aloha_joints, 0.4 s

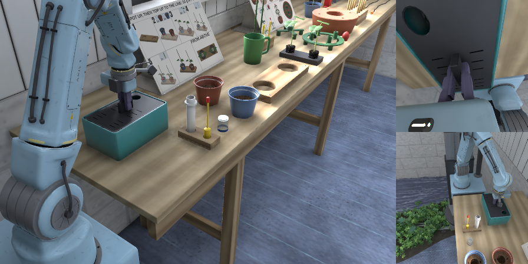R joints -7 22 23 115 -25 53 -158, 450 181 112, -1 0 -100, 0 -100 0, 11. Torso joints 430. Base. Camera -174 -524 626, 68 49 -55, 59 -81 1
[-0.115, 0.378, 0.398, 2.012, -0.442, 0.927, -2.758, 0.15, 0.430, 0.000, 0.000, 0.000]

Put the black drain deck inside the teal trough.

[-0.131, 0.433, 0.381, 2.052, -0.452, 0.819, -2.692, 0.09, 0.430, 0.000, 0.000, 0.000]
